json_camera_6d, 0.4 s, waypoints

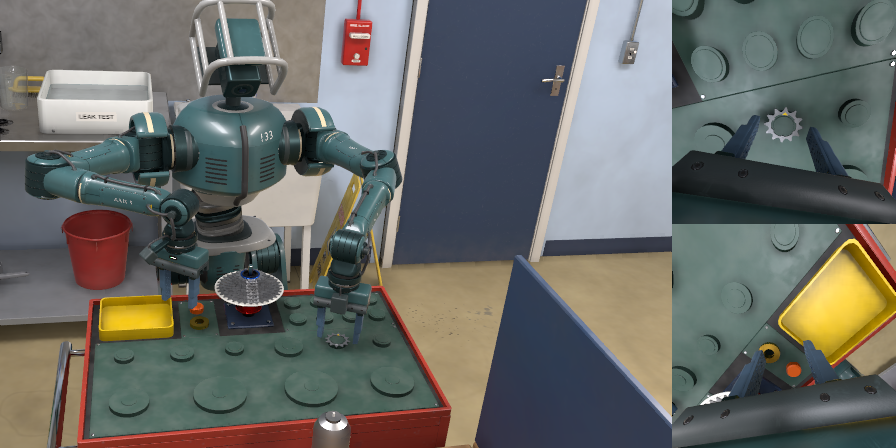R -327 154 1596, -9 90 43, -92 -24 30, 54. L 5 232 1614, -9 90 43, 97 17 -15, 66. Base. Camera 1898, 9 -90 -43
{"right": {"position": [-0.327, 0.154, 1.596], "rotation": [-0.376, 0.369, -0.850, -0.922, -0.241, 0.303], "gripper": 0.054}, "left": {"position": [0.005, 0.232, 1.614], "rotation": [0.206, -0.409, 0.889, 0.974, 0.170, -0.148], "gripper": 0.066}, "base": [0.000, 0.000, 0.000]}

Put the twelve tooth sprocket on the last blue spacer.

{"right": {"position": [-0.327, 0.154, 1.596], "rotation": [-0.375, 0.369, -0.850, -0.922, -0.241, 0.303], "gripper": 0.054}, "left": {"position": [0.004, 0.238, 1.618], "rotation": [0.206, -0.408, 0.890, 0.975, 0.168, -0.148], "gripper": 0.066}, "base": [0.000, 0.000, 0.000]}
